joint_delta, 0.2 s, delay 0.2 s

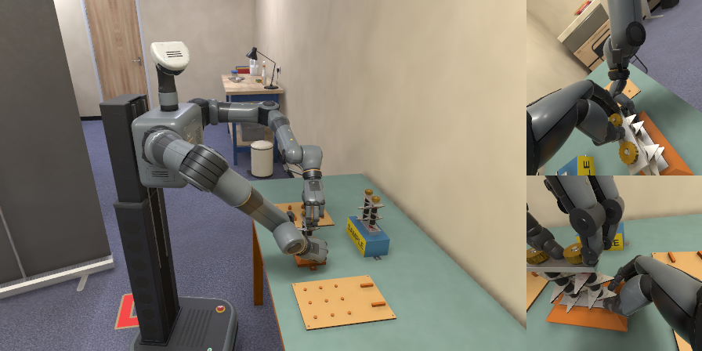R joints 83 71 -119 107 114 3 36, 555 -174 43, -15 65 -75, 99 7 -13, 6, tips 20 30 124, 25 60 124, 6 44 73, -13 40 65. L joints 84 32 -83 91 93 -40 -6, 545 -145 154, 0 -3 -100, -17 99 -3, 29, tips 17 -24 124, 26 -69 125, 6 -70 125, -13 -40 67. Torso joints 667. Base. Camera 478 -1142 754, -8 91 -40, 100 9 0

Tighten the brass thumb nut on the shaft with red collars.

R493492499492499502499501t497500500i500503501m500500500r500500500 L482507514496514514464475t503467489i498518495m500516494r500500497
